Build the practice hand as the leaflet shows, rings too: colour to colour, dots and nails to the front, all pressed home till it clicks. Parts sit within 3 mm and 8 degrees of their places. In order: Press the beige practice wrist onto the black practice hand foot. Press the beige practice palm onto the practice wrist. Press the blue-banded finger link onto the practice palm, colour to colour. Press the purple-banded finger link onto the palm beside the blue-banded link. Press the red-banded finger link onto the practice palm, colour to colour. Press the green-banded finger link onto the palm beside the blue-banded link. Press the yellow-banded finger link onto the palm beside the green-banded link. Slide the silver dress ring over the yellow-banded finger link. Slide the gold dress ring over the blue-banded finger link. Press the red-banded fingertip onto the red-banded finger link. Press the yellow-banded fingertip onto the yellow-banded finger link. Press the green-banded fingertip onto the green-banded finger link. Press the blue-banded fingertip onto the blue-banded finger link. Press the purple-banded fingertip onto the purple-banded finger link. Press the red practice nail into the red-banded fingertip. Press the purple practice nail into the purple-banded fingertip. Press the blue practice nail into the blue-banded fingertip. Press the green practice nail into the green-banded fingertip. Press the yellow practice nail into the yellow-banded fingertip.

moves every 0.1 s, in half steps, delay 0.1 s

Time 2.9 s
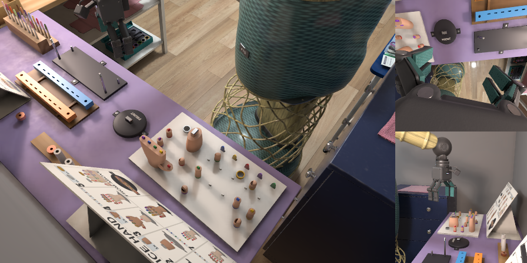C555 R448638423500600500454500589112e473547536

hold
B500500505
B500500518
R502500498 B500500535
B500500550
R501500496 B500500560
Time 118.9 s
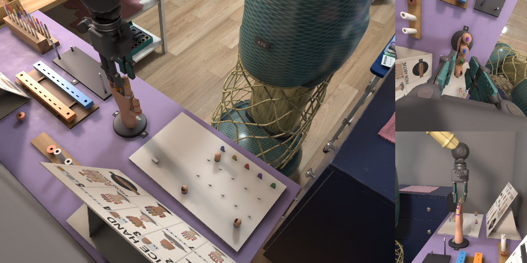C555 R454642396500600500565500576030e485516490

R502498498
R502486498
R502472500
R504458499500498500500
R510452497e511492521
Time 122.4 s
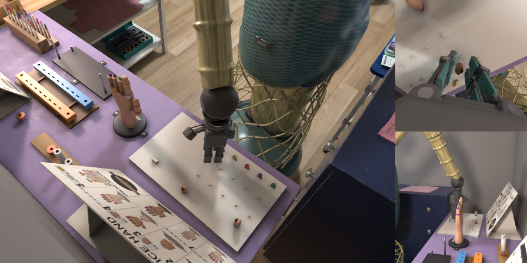C555 R517690365500600501499499600030e502535436

R500512500
hold
hold
hold
R502498500500500500470
hold
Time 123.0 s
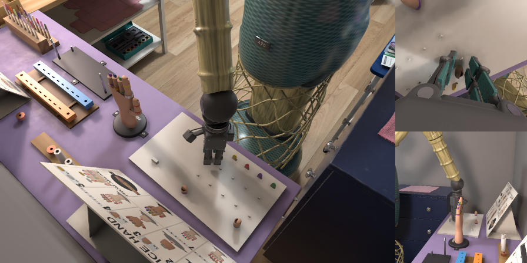C555 R517692365500600500499500600030e503537434

hold
hold
hold
hold
R500492502
R500478502
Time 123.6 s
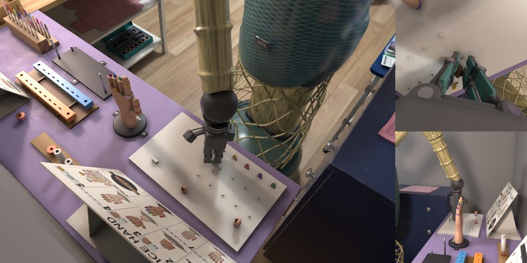C555 R517692365500600500499500600018e503537434

R496456503
R489434506500502500500e483468547
R475416512500508500500e475460564
R461408520500512500500
R447406526500516500500
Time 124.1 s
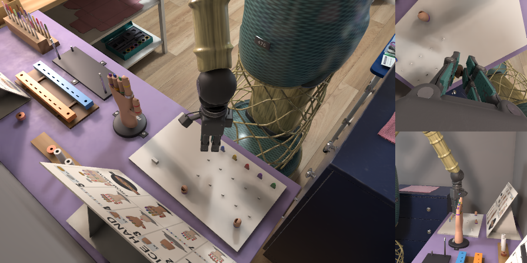C555 R513676367500600500503500600018e500530445

R440412531502520500500
R432418534502522500500e476468582
R428422535502522500500
R425426538500522500500
R423430540500524500500
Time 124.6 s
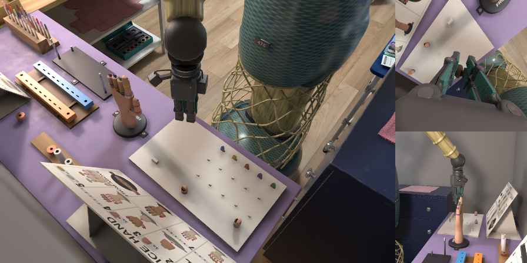C555 R496653376501600500522500598018e494520467

R421434540502524500500e486480569
R417436541502526502500e485484565
R413442543502526502500
R412446546502526502500
R411454544500528502500e493494550
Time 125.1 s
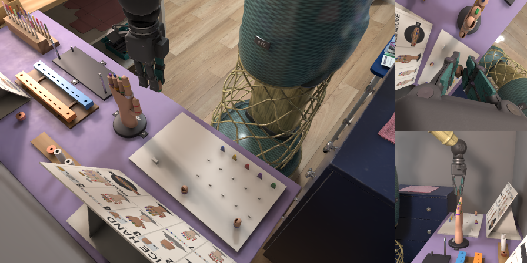C555 R474636387501600500544500590018e490514487

R411462544500528502500
R417478541502526500500
R432494534502522500500
R451514524502514502500e486504504
R470530515500508502500e485506494
